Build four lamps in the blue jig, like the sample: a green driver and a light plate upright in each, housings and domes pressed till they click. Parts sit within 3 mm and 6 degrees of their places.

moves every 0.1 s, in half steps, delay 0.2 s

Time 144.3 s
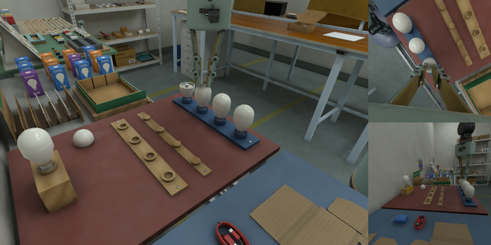C534 R517575423499600500400499503020e587400392

R500532500
hold
hold
R500512500
R496492499499500497540
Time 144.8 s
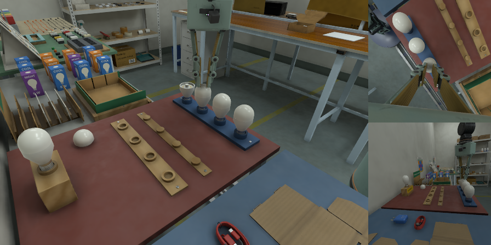C534 R517575423499600500400499503020e587401392

R482466491500500500540
R464446482500500500540
R438460470500500500540
R412494463500500500539
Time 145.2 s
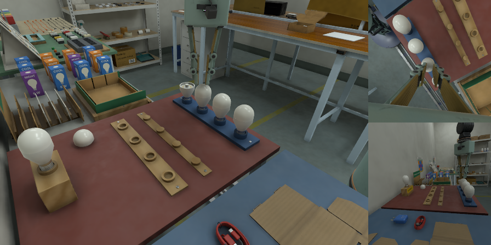C534 R513569422499600500400499503036e589399390

R401518456
R402524455
R404526455
R401528456
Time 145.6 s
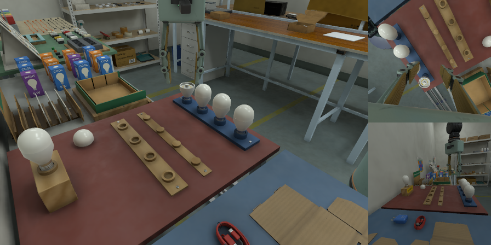C534 R494570413501600500400501503075e577406386

R403526457
R404526455
R404526455
R401526456
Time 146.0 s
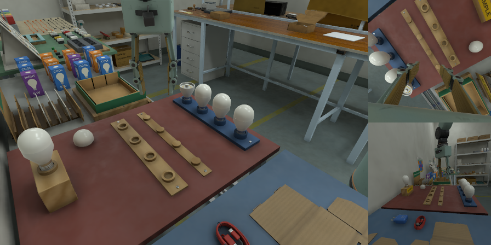C534 R474575405502600500400502503075e562416382

R401526456
R403526457
R403526457
R401528456
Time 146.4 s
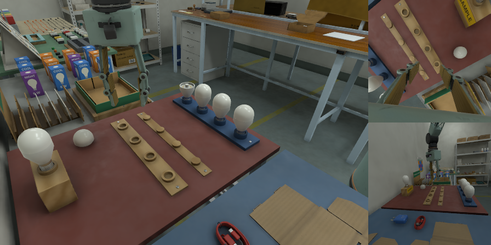C534 R454580396502600500400502503075e549429378

R402528455
R405528456
R418530463
R432530470
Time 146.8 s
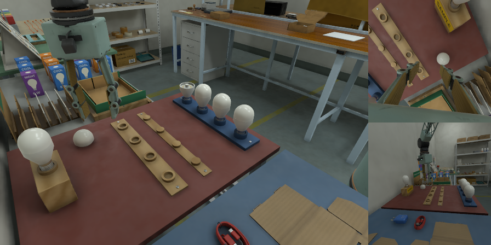C534 R436585388502600500400502503075e539440374

R458528482
R479524492
hold
hold
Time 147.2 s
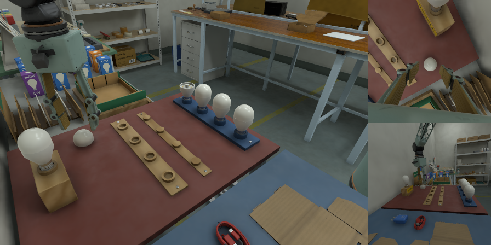C534 R424591382501600500400501503075e529455371

hold
hold
R500522500
R500542500
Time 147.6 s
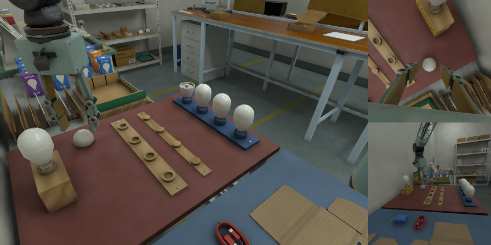C534 R424591383500600500400500503075e529454371

R500552500
R500540500500500500478
R500526500
R500514500
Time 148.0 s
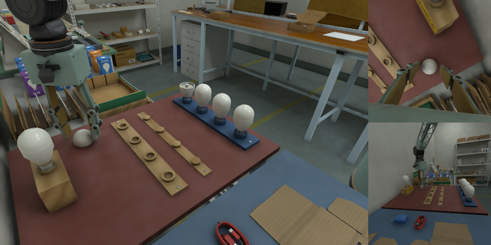C534 R424600383500600500400500503075e527458371

hold
R500500500
hold
R500500500500500500497
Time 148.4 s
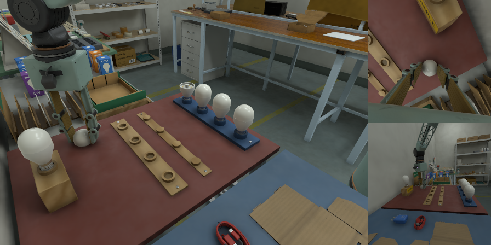C534 R424602383500600500400500503055e526459371

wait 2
R505484504
R515466512
R537454527
R557458543
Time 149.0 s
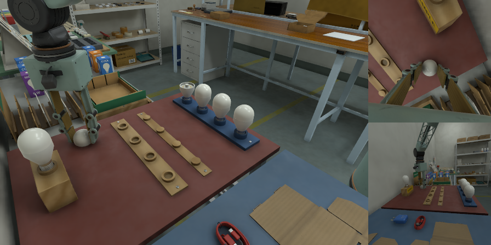C534 R425600383500600500400500503055e528456372

R573462555
R582466561
R587472565
R587474565
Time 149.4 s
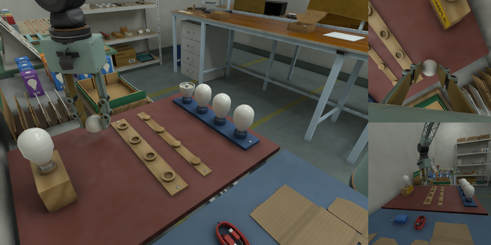C534 R437591392499600500400499503055e538441377

R586474566
R589476565500500494500
R589476565
R586476566
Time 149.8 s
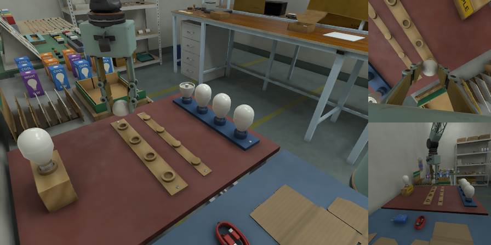C534 R453586404498600500400498503055e547432383

R586476566
R587478565502500494500
R587476565
R589476565
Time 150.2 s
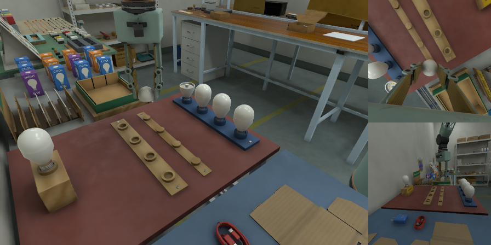C534 R474581419499600499400499503055e562419392

R588480567
R584488566
R574500558
R562510547
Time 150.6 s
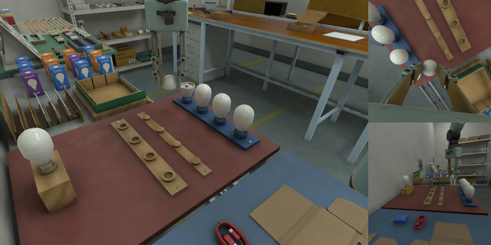C534 R492576433499600500400499503055e574411399

R536518529
R515520512
R502514501
R500506500
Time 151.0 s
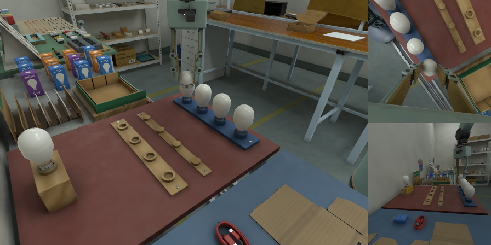C534 R503578441500600500400500503055e577411403

hold
hold
R500506500
R500510500499500502500
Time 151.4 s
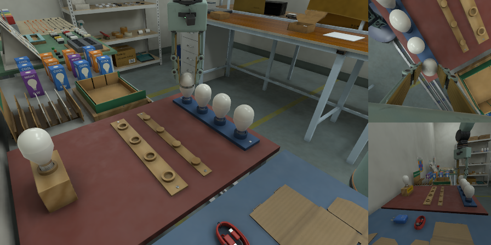C534 R503580441501600500400501503055e576411403

R500514500
R500510500499500502509
hold
hold
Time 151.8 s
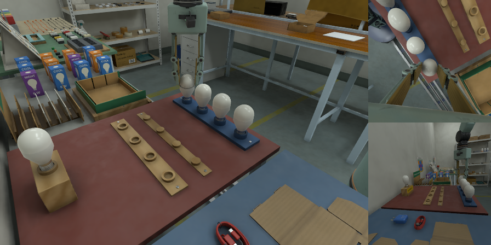C534 R503582441500600500400500503055e575412404

hold
hold
hold
R500468500
R500440500500500500460
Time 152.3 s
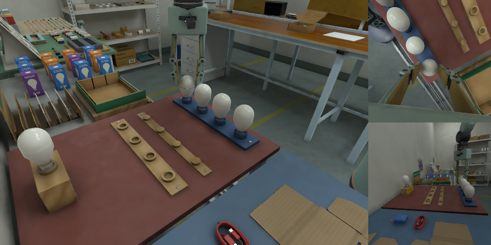C534 R503582441500600500400500503064e576412404

R502446501500500500460
R500484500500500500460
R500504500500500500464
hold
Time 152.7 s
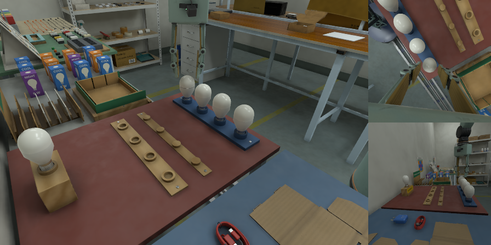C534 R503573441499600500400499503050e580408401

hold
hold
hold
R498508499
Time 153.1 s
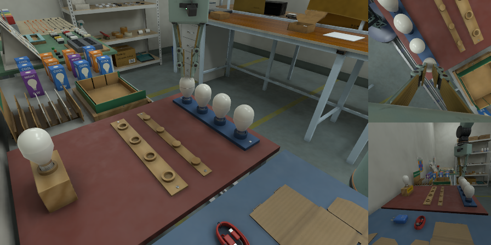C534 R503574441499600500400499503020e580408401

R498516499
R500520500
R500522500
R500528500
R500532500
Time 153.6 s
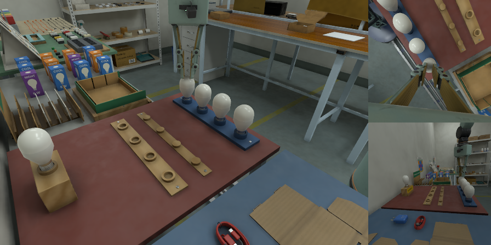C534 R503575441499600500400499503020e579409402

hold
R500532500499500497497
R500532500499500497508
hold
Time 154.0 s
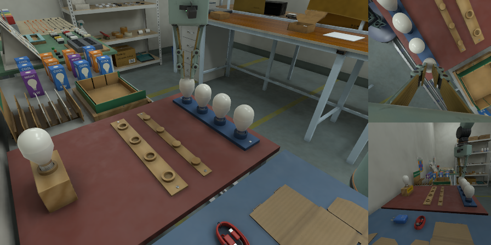C534 R503575441499600500400499503021e579409402

hold
R501532498500500500510
hold
hold
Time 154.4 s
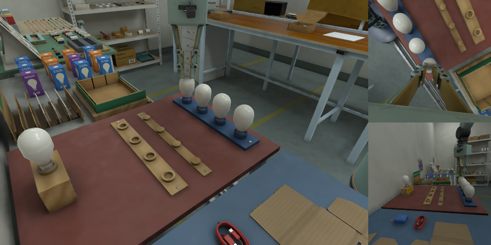C534 R503575441500600500400500503020e578409402

R502532501499498502494
hold
R502528501500500500500
hold
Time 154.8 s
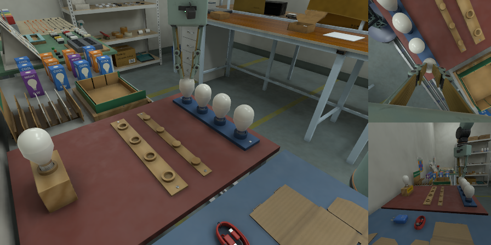C534 R503575441499600500400499503028e579409402

hold
R501518498
R501500498
R499472497
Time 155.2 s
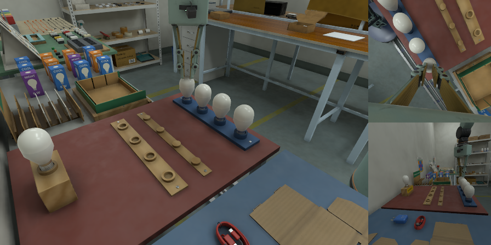C534 R503575441500600500400500503020e579409402

R493444495500500500540
R484424485500500500540
R472426479500500500540
R468436477500500500540
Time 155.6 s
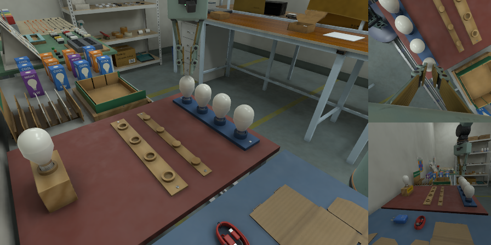C534 R502567440500600500400500503019e583405399

R472450479498500499539
R480476484498500499500
R486496491
hold
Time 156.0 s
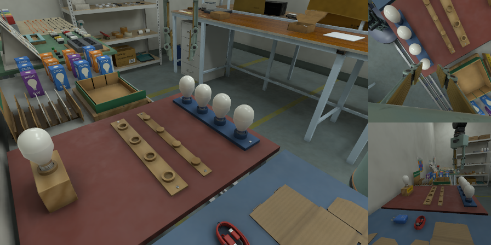C534 R496555436500600500400500503067e584403394

hold
hold
hold
hold
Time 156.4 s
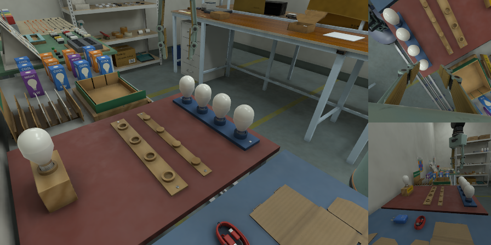C534 R495555435500600500400500503071e584403394

hold
hold
hold
hold
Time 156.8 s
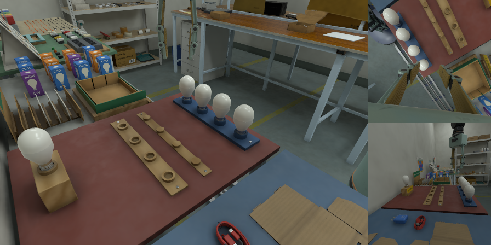C534 R495555435500600500400500503071e584403395

hold
hold
hold
hold
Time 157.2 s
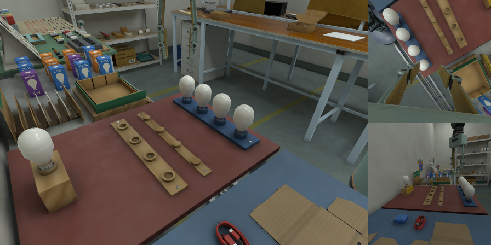C534 R495555435500600500400500503071e584403395

done
